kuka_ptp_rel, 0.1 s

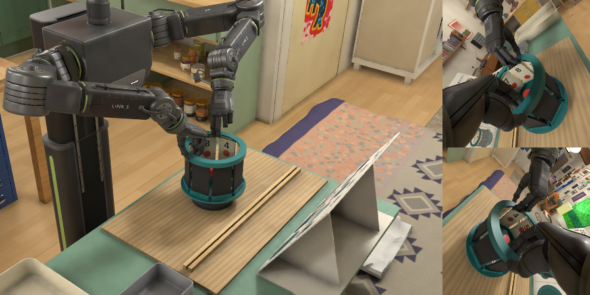R joints 116 46 -120 120 102 -35 -11, 450 -73 185, 9 -2 -100, 25 97 0, 13, tips 13 27 104, 20 53 105, 6 53 106, -9 35 47, -18 35 43. L joints 107 51 -109 130 71 -43 28, 429 70 182, 10 -1 -100, -51 86 -6, 13, tips 12 -26 104, 20 -51 106, 6 -51 106, -9 -36 47, -18 -35 43. Torso joints 758. Base. Camera 1185 -995 943, -48 70 -53, 81 59 4

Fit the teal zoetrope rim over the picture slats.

R: PTP_REL {A1 -0.08, A2 -0.08, A3 -0.13, A4 0.03, A5 -0.25, A6 0.17, A7 0.17}
R: GRIP(0.5)
L: PTP_REL {A1 -0.23, A2 0.02, A3 -0.07, A4 0.01, A5 -0.36, A6 0.10, A7 0.11}
L: GRIP(0.3)
